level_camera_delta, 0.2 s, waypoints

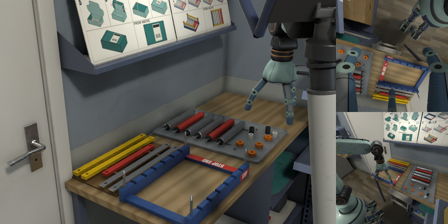R 313 416 1067, 0 100 0, -76 0 -65, 142, tips 0 -82 147, 71 41 147, -71 41 147. Base. Camera 1527, 0 37 93, 100 1 0

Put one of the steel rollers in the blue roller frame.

R500514499 B500500500
